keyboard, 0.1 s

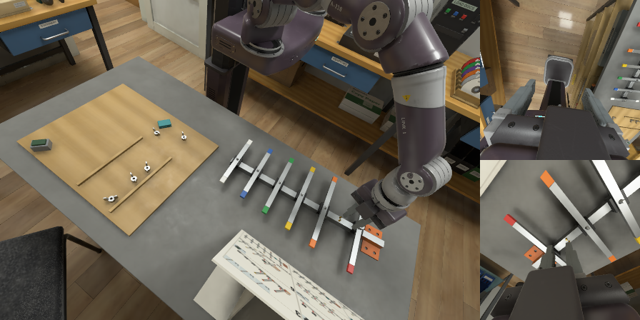R 384 517 207, 1 100 -1, -47 1 88, 23. L 478 271 671, 0 100 0, -55 0 -83, 94. Base. Camera 593, 13 81 57, 99 -16 0

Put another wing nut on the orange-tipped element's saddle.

R> a23 f1 w5 L> a1
